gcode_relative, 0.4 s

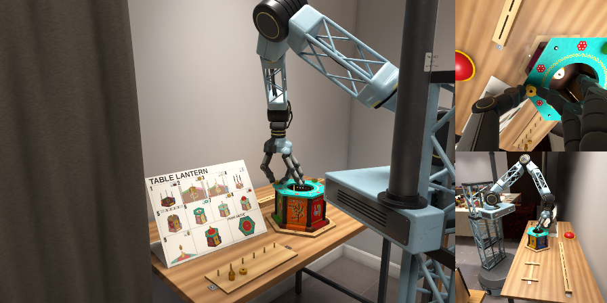R 621 165 982, 0 1 -100, -64 -77 0, 18, tips 0 -22 176, 30 96 176, 0 20 178, -30 103 173. Base. Camera -551 699 1377, 94 -26 -21, -27 -96 -2

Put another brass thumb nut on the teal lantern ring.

G91 G1 X-0.2 Y0.2 Z0.1 A0.0 B0.0 C-15.5 S3.7
